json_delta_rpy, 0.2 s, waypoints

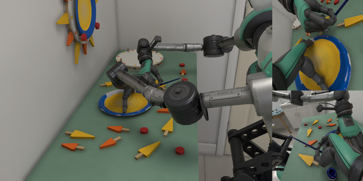R 450 -188 62, -66 28 -70, 37 93 3, 0, tips 18 38 106, 19 53 108, 7 45 62, -10 43 56, -22 42 51. L 576 -133 2, 0 -1 -100, -3 100 -1, 96, tips 15 37 105, 21 -130 107, 5 -130 109, -13 -131 105, -31 -125 83. Base. Camera 331 878 603, 18 -87 -46, -98 -19 -3

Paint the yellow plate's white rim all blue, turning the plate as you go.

{"right": {"position": {"x": -13.8, "y": 30.6, "z": 0.4}, "rotation": {"roll": -0.1, "pitch": 0.1, "yaw": -9.0}, "thumb": {"thumb_x": 2.0, "thumb_y": 21.0, "thumb_z": -11.5}, "index": {"index_x": 6.9, "index_y": -23.8, "index_z": -27.6}, "ring": {"ring_x": -0.1, "ring_y": 0.1, "ring_z": -0.1}, "little": {"little_x": 0.3, "little_y": 0.0, "little_z": 0.0}}, "left": {"position": {"x": -0.1, "y": 1.2, "z": -4.7}, "rotation": {"roll": 0.5, "pitch": 0.3, "yaw": -0.2}, "thumb": {"thumb_x": 0.7, "thumb_y": 1.5, "thumb_z": -1.6}, "index": {"index_x": -0.1, "index_y": 0.3, "index_z": -0.1}, "middle": {"middle_x": -0.8, "middle_y": 1.3, "middle_z": 0.9}, "ring": {"ring_x": 0.1, "ring_y": 0.3, "ring_z": 0.3}, "little": {"little_x": -0.2, "little_y": -0.2, "little_z": -0.3}}}
